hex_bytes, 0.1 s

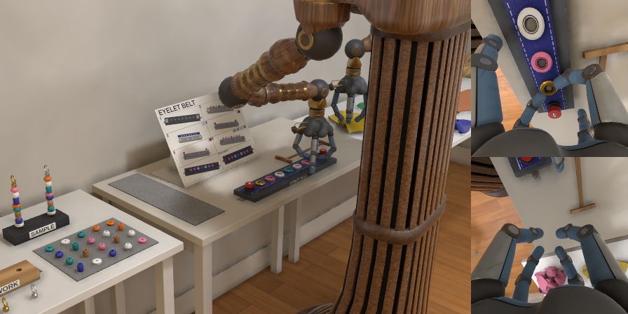R 478 796 2409, 0 100 0, 25 0 97, 42, tips 0 -31 179, 31 1 179, 0 31 179, -31 0 179. L 318 914 2238, 0 100 0, -98 0 18, 29, tips 0 24 161, 119 0 175, 0 -25 163, -120 0 175. Base. Camera 942, 0 38 93, 100 -1 0

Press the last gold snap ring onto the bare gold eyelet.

800800800800800800CA0800800800800800800800800800800800800800800816800800800EE18008008007F080080480080080080F80D804800800800
